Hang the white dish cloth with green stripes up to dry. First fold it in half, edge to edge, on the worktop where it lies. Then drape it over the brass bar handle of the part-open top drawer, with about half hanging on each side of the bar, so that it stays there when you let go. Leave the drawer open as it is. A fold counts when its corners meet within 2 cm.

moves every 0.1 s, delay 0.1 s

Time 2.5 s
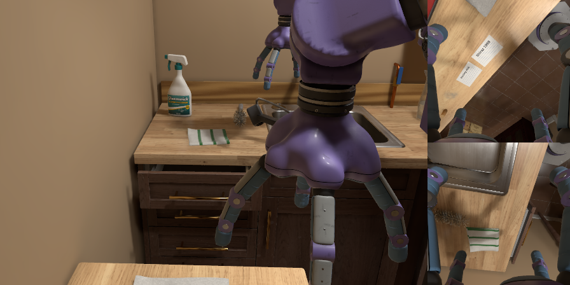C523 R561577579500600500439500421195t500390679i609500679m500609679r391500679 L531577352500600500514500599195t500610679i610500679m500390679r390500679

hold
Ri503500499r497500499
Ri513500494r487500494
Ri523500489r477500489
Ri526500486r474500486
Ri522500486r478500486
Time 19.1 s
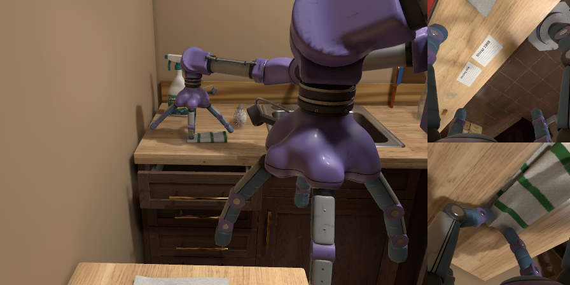C523 R480630585496600500499500400032t500474679i646500657m500526679r354500657 L531577352500600500514500599195t500610679i610500679m500390679r390500679

R514466498500497499500t500493500
R522479493500493498500t500497500
R526488491500491498500
R531493490500489498500t500501500
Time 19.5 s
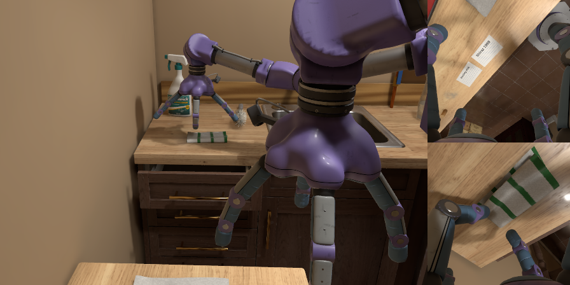C523 R486618583497600501504501400046t500467679i646500657m500532679r354500657 L531577352500600500514500599195t500610679i610500679m500390679r390500679

R537498487499487498500
R539502486500485498500
R534503488500484499500
R526503491500483501500
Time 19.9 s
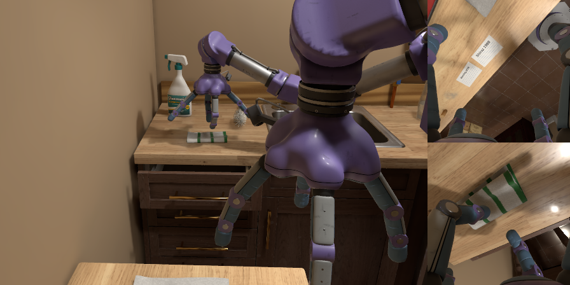C523 R500616578497600501522502403046t500467679i646500657m500533679r354500657 L531577352500600500514500599195t500610679i610500679m500390679r390500679

R518502496500482501500
R511502499501482500500
R508502500501483500500
R507503500500483500500
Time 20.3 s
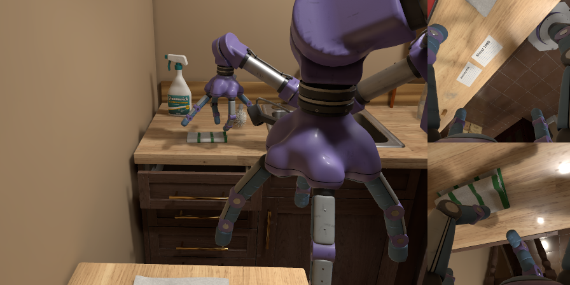C523 R509617575495600502547504412046t500468679i646500657m500533679r354500657 L531577352500600500514500599195t500610679i610500679m500390679r390500679

R507502501500483500500
R505502501501486500500
R503501500
hold
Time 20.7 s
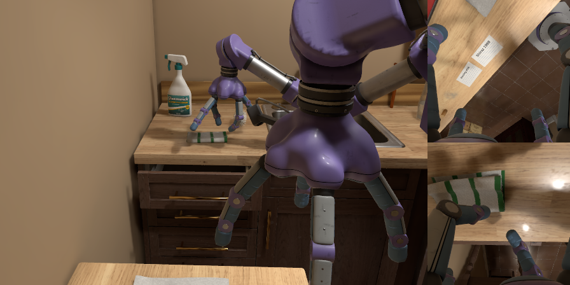C523 R511618575494600502566505425046t500468679i646500657m500533679r354500657 L531577352500600500514500599195t500610679i610500679m500390679r390500679

hold
R501515500501499499500
R502529499502498498500
R502530499
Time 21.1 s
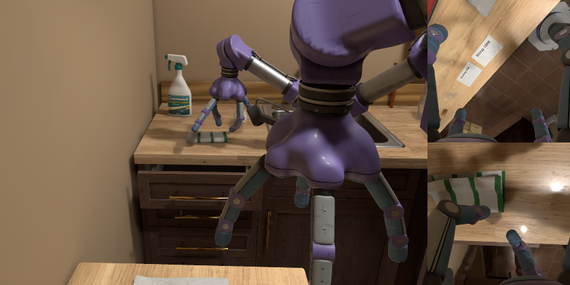C523 R512620575494600503568506427046t500468679i646500657m500533679r354500657 L531577352500600500514500599195t500610679i610500679m500390679r390500679

R500520500501500499500
R500516500
R500513500
R500507500
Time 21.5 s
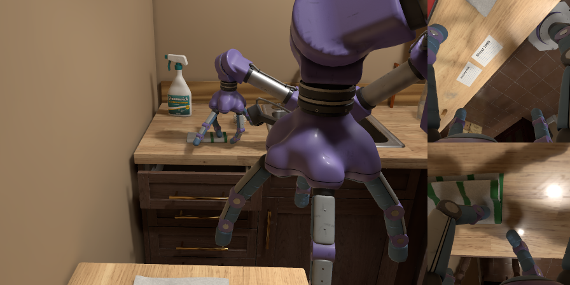C523 R512631575497600504569505427046t500468679i646500657m500533679r354500657 L531577352500600500514500599195t500610679i610500679m500390679r390500679

hold
Rt500499501
R501502500t500498501
Rt500503501m500495500
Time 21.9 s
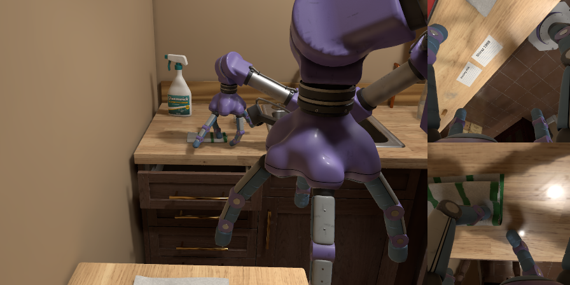C523 R512632575496600504569506427045t500468678i646500657m500533679r354500657 L531577352500600500514500599195t500610679i610500679m500390679r390500679

Rt500504501
Rt500504500m500495500
Rt500505500m500494500
Rt500505500m500494500
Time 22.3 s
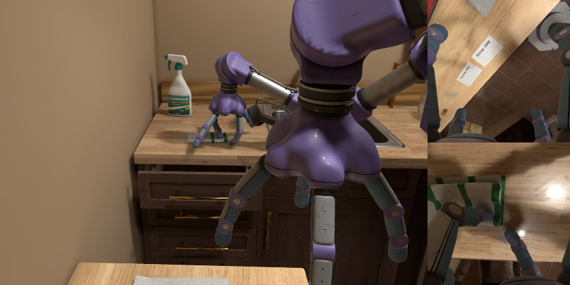C523 R512632575496600505569506427037t500472679i646500657m500528679r354500657 L531577352500600500514500599195t500610679i610500679m500390679r390500679

Rt500505500m500494500
Rt500505500m500494500
Rt500505500m500494500
Rt500505500m500494499
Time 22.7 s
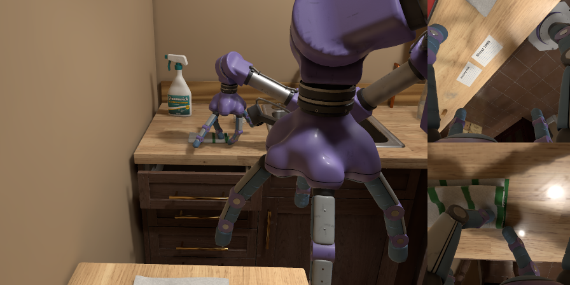C523 R512632575496600505569506427024t500478679i646500657m500521679r354500657 L531577352500600500514500599195t500610679i610500679m500390679r390500679

Rt500505500m500494499
Rt500505500m500494499
Rt500504500m500495500
Rt500499500m500495500
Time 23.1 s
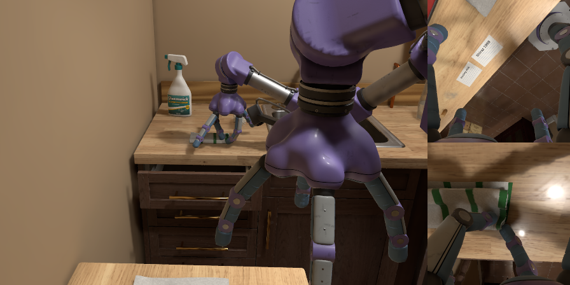C523 R512632575496600505569506427011t500484679i646500657m500515679r354500657 L531577352500600500514500599195t500610679i610500679m500390679r390500679

Rm500495500
Rm500494499
Rm500494499
Rm500493501
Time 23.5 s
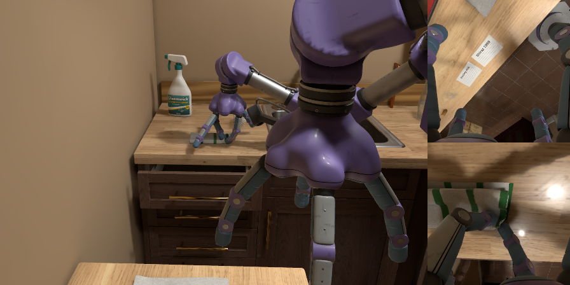C523 R512632575496600504569506427008t500483678i646500657m500511680r354500657 L531577352500600500514500599195t500610679i610500679m500390679r390500679

Rm500493501
Rm500492500
Rt500509495i497500503m500483488r503500503
Rt500520488i494500505m500468475r507500506
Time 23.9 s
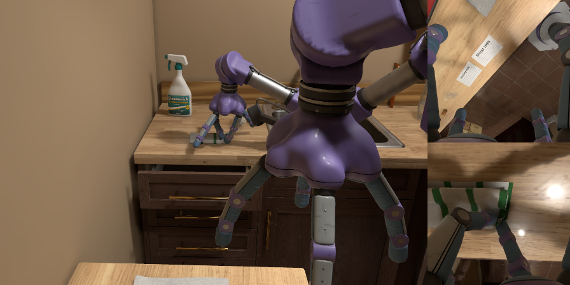C523 R512631575496600504569506428004t500482679i646500657m500506682r354500657 L531577352500600500514500599195t500610679i610500679m500390679r390500679

Rt500528482i492500506m500459464r508500506
Rt500526483i492500506m500459466r508500506
Ri492500506r508500506
Ri492500505r508500505
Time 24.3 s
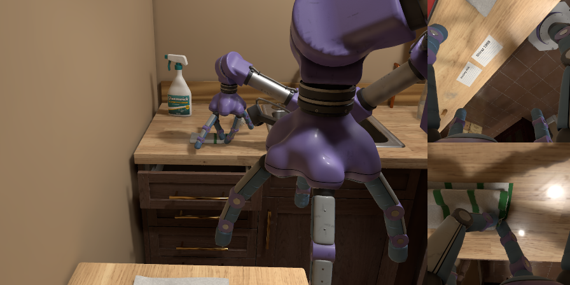C523 R512632575496600504569506427001t500485677i637500664m500506680r363500664 L531577352500600500514500599195t500610679i610500679m500390679r390500679

Ri492500505r508500505
Ri492500505r508500505
Ri493500504r508500505
Ri493500504r508500505
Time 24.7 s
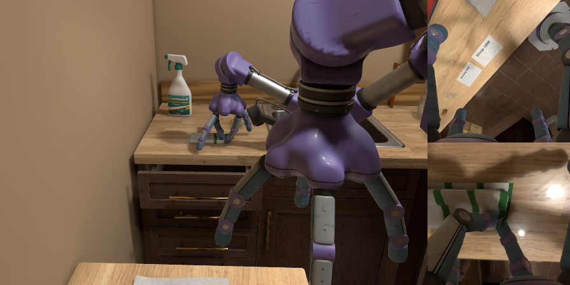C523 R512632575496600504569506427001t500485677i628500670m500506681r372500670 L531577352500600500514500599195t500610679i610500679m500390679r390500679

Ri493500504r509500504
Ri494500503r509500504
Ri494500503
Ri495500503
